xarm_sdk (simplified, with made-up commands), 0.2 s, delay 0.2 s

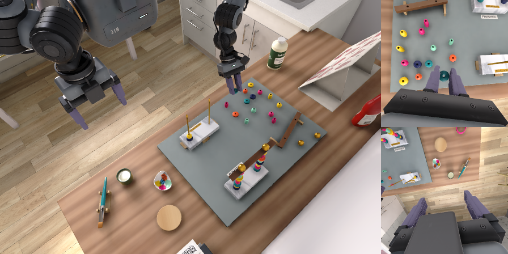R 530 -313 432, 0 0 -100, 0 -100 0, 94. L 514 186 103, 49 -12 -87, -22 -98 1, 25. Base. Camera 949 -357 894, -44 31 -84, 64 77 -6
right.set_servo_cartesian([530.3, -313.2, 431.7, 180.0, 0.0, 0.0])
right.set_gripper_position(850)
left.set_servo_cartesian([513.8, 185.9, 102.6, 179.5, -29.9, -12.3])
left.set_gripper_position(227)
base.move(0.0, 0.0, 0.0)

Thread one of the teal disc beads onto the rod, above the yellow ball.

right.set_servo_cartesian([530.4, -313.3, 431.9, 180.0, 0.0, 0.0])
left.set_servo_cartesian([516.1, 113.0, 172.0, 179.8, -30.0, -17.9])
left.set_gripper_position(203)
base.move(0.0, 0.1, 0.0)
